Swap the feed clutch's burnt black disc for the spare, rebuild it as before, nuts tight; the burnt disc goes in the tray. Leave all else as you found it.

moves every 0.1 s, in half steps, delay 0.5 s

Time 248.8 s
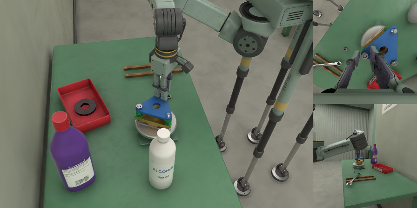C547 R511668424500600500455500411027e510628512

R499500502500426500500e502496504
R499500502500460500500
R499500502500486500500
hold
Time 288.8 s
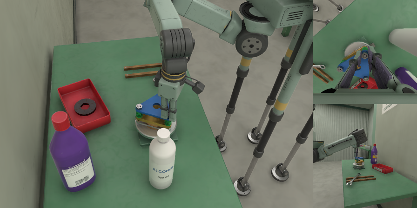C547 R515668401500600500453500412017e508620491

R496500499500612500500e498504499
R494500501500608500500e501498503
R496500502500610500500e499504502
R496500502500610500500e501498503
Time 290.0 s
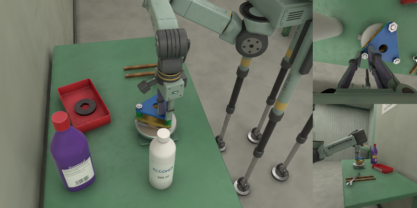C547 R513668402500600500473500596017e508620491

R503500502500592500500
R502500501500572500500
R502500501500542500500
hold
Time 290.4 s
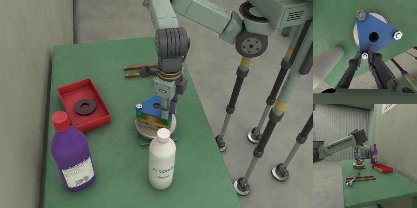C547 R513668403500600500550500586017e508620492

hold
hold
R500500500500494500510
R498500499500486500500
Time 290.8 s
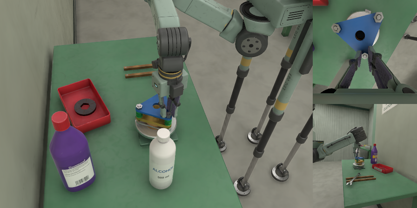C547 R513668403500600500590500543017e510616493

R498500499500466500500e492518494
R498500499500446500500
R497500498500420500500
R498500496500402500500
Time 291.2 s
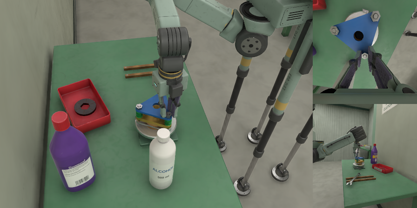C547 R513668403500600500591500541017e510615493

R498500496500392500500e480544484
R499500494500390500500
R499500494500388500500
R501500496499388502500e498506492
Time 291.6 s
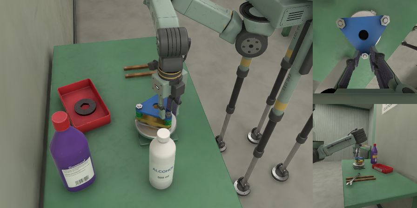C547 R513668403500600500576500565027e509619493

R501500496500390500500
R502500497500388500500e502492497
R503502495500386500500
R504500498499390502500e501496498
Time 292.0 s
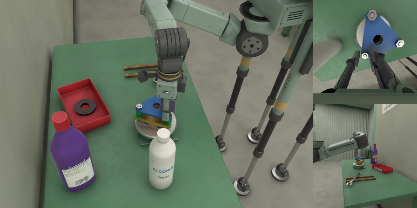C547 R512668402500600500508500600027e505627490

R504500498500388500500e501498498
R504500498500388500500e499500497
R506500499500390500500e500498500
R506500502500390500500
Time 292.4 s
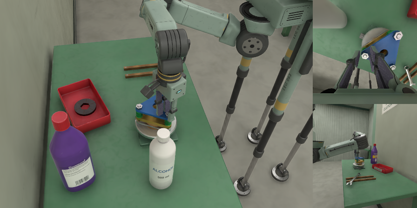C547 R513668401500600500435500576027e504629488

R506500502500390500500e502496504
R504500501500390500500
R503498502500388500500e502494504
R502500504500390500500e501498506
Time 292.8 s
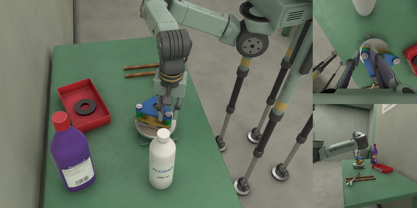C547 R514668400500600500400500505027e504628488

R501500506500390500500e499502504
R501500506500390500500e501500506
R501500506500392500500e501500506
R501500506500390500500e503494507
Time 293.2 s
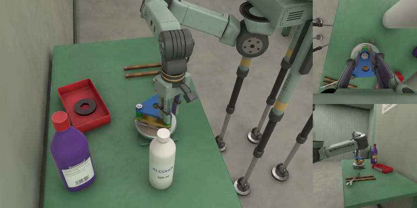C547 R515668401500600500427500432027e504629488

R499500504501390498500
R497500505500392500500e502496504
R498502503500406500500e502496504
R498500503500428500500
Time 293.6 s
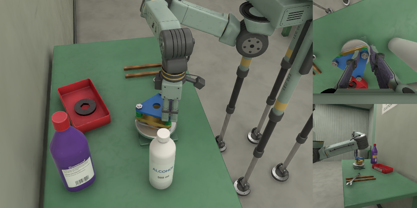C547 R515668402500600500498500400027e504629489

R500500500500458500500
hold
R500500500
R500500500500500500500
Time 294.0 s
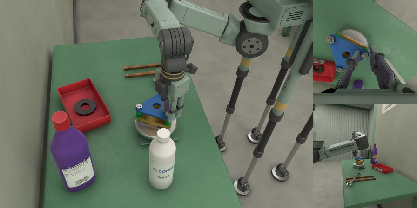C547 R515668403500600500568500427027e504629490

hold
R500500500500502500473
R500500500500506500500
R500500500500514500500
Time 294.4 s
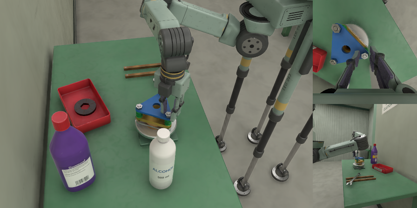C547 R515668403500600500585500447027e504630490

R500500500500530500500
R501500498500548500500
R502500497500574500500
R502500497500594500500
R501500496500602500500
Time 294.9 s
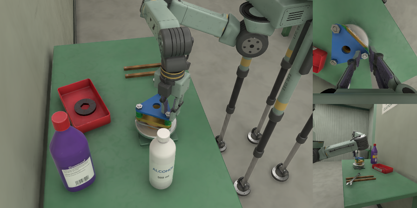C547 R515668403500600500583500444019e504630490

R501500496500602500500
R501500496500604500500e507482497
R499500494500602500500e501496496
R499500494500602500500e497504493
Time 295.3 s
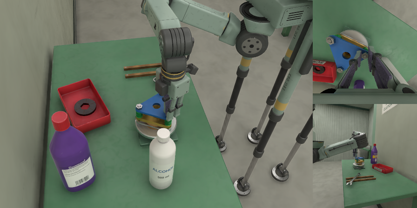C547 R515668403500600500553500415017e505626491

R498500496500606500500
R496500495500606500500e499502494
R495500497500602500500e499502494
R495500497500602500500e495510497
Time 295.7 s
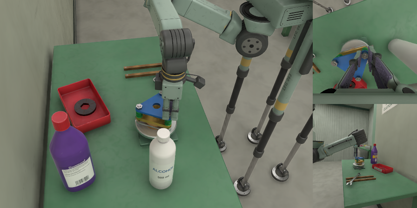C547 R515668402500600500482500402017e508620491

R496500499500604500500e501498498
R496500499500606500500e500500500
R496500499500602500500e500498500
R496500499500588500500
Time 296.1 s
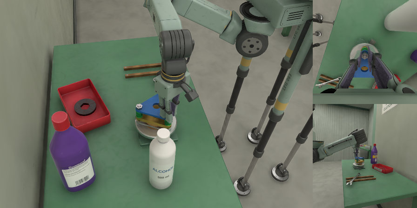C547 R515668401500600500420500441017e508620490

R497500501500570500500e502496501
R497500501500540500500
hold
hold
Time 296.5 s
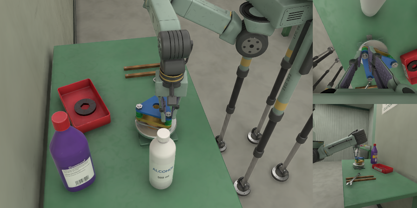C547 R514668401500600500401500510017e508620490

hold
R497500501500546500500e497506501
R496500502500588500500e499504502
R498500503500604500500e501500503
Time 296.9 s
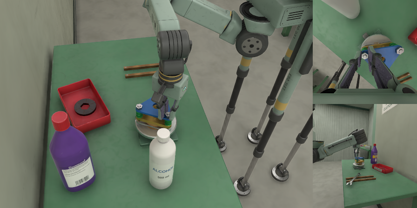C547 R513668401500600500413500549017e508620490

R498500503500592500500e498506503
R499500502500556500500
R499500502500524500500
hold
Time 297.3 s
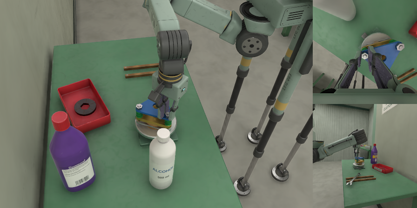C547 R513668401500600500425500566017e508620490

hold
R499500502500546500500e502496504
R499500504500590500500e501500506
R499500504500604500500e504492508
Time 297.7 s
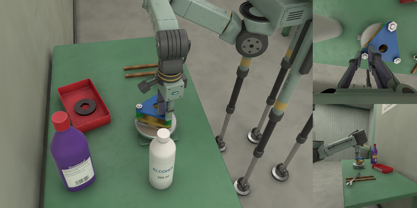C547 R513669401500600500467500595017e507621491

R501500503500592500500e498506503
R501500503500560500500
Re496510499
hold
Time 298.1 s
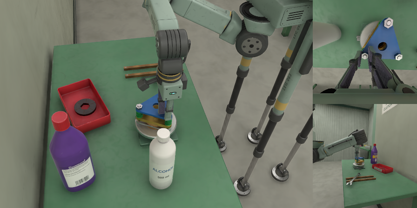C547 R512669402500600500488500599017e508620491

hold
R502500501500536500500
R501500503500566500500
R502500504500578500500e505490503
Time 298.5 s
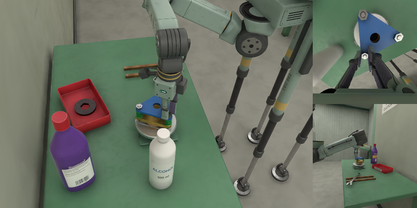C547 R513669402500600500538500592017e507621492

R502500501500568500500e497508501
R502500501500544500500
hold
hold
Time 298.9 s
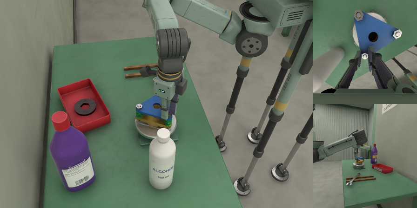C547 R513669403500600500552500585017e507621492

hold
R500498500501502498510
R500498500501502498508
R500498500500502500500
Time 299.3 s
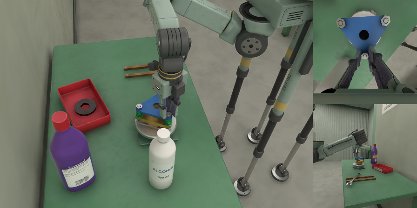C547 R513669403500600500580500560019e508620492

R500496500
R500484500
R498474499500498500500
R497476501500482500500
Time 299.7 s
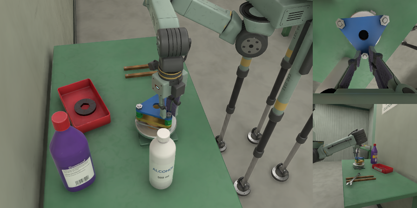C547 R513668403500600500580500560023e508620492

R496482502500462500500
R493488503500440500500e489522495
R491488503500422500500e484532491
R488490504500414500500e486534493
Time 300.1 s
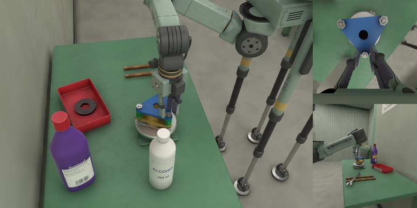C547 R513666403500600500581500559027e508619492

R488492504500412500500
R487496505500412500500e497508501
R487494505500414500500e501498503
R485494507500412500500e502496504
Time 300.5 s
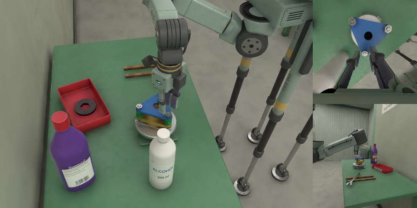C547 R512662403500600500558500582027e508620492

R487496505500412500500e504492505
R485498504500410500500
R485498504500412500500e498506503
R485500504500412500500e501500506
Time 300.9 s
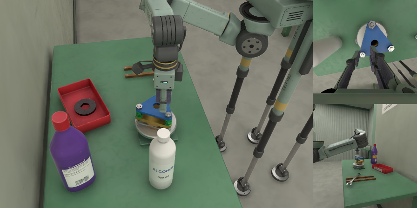C547 R509661404500600500498500600027e506626491

R485498507500414500500e501500506
R487498505500412500500e503494507
R485500504500412500500e499502504
R484500506499414502500e503494507
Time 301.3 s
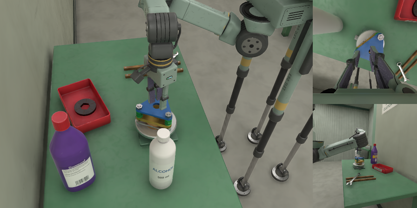C547 R506660405500600500438500579027e506625492

R484502506500414500500e503498507
R484500506500412500500e498508503
R485502504500410500500e501500506
R487502505500410500500e501500506
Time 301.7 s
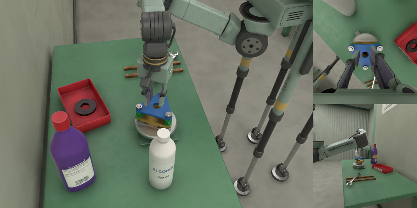C547 R503660407500600500404500526027e506625493

R487502505500414500500e498508503
R485504504500414500500e501500506
R485506504500412500500e499502504
R487506505500412500500e499504504
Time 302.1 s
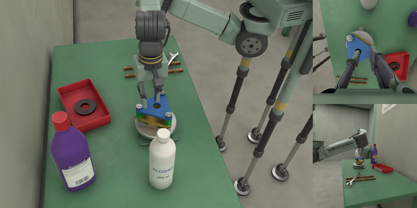C547 R500660408500600500407500464027e506626494

R487508505500410500500e501500506
R487508505500410500500e499506504
R489508505500414500500e499504504
R492514502500430500500e503496507
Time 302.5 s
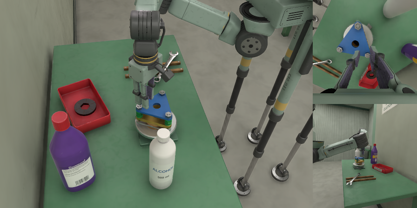C547 R497661409500600500446500416027e506626495

R494516501500448500500e501498506
R496520502500472500500
R499524502
R500520500
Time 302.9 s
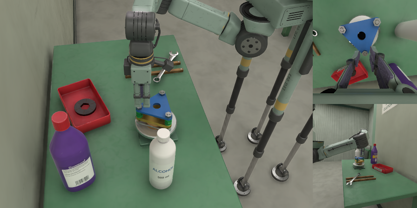C547 R494662410500600500507500400027e506627496

R500512500
R500506500
hold
hold
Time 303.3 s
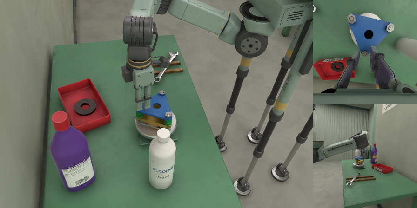C547 R493666410500600500538500407027e506627496

R500500500500506500473
R500500500500514500500
R501500498500534500500
R501500498500554500500
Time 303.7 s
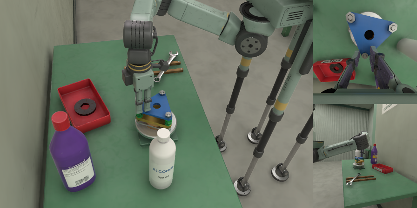C547 R493668410500600500537500407027e505629497

R501500496500578500500
R501500496500600500500
R499500494500608500500
R498500496500610500500
R498500496500612500500e505488496
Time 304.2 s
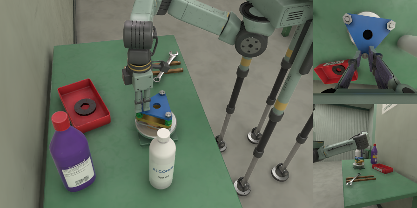C547 R493668410500600500526500403018e506628497

R495500497500610500500
R497500498500596500500e502494497
R497500498500576500500e493510495
R498500499500544500500
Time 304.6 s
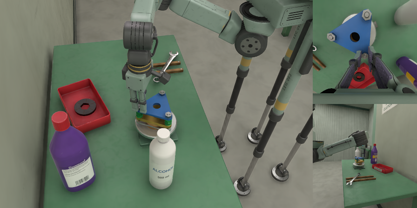C547 R493668409500600500461500408017e508622497

hold
hold
hold
R498500499500546500500
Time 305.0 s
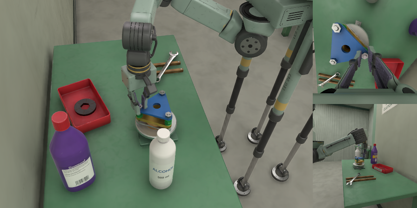C547 R492668408500600500409500459017e509620497

R496500499500588500500e501496498
R494500501500604500500e498506499
R494500501500592500500
R497500501500560500500
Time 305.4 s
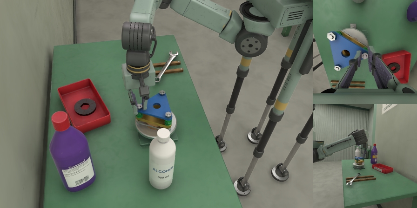C547 R492668408500600500403500477017e508621496

hold
hold
hold
R497500501500548500500e497506501
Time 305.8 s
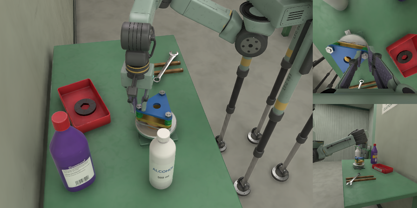C547 R491668408500600500403500524017e508621496

R496500502500590500500e496508502
R496500502500604500500
R498500503500596500500e499504504
R498500503500562500500
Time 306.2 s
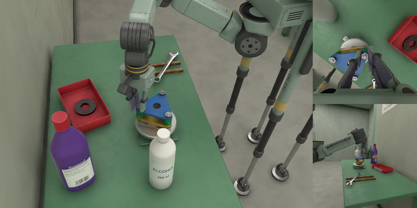C547 R491668409500600500412500547017e509620496

R499500502500528500500
hold
hold
R500500500500502500510
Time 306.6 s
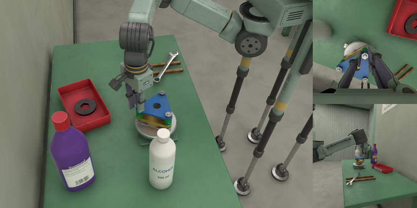C547 R491668409500600500443500582018e509620496

R500498500500502500508
R500496500
R500494500
R500486500
